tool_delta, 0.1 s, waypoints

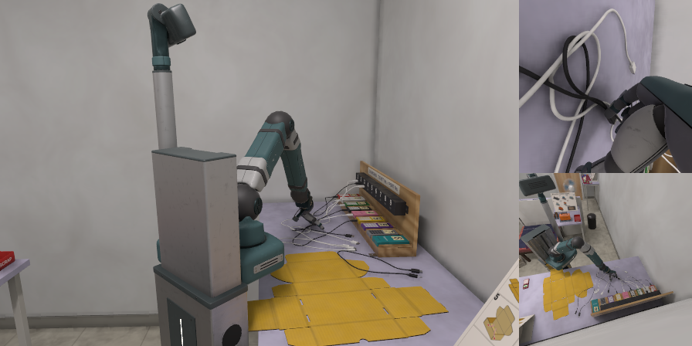R 245 560 1526, 64 76 11, -30 12 95, 48, tips 15 3 124, 15 90 125, 7 43 74. Base. Camera 580, -1 20 98, 100 3 0

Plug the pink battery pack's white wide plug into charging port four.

R500517503501500501501t501500500i501501500m500500499 B500500500
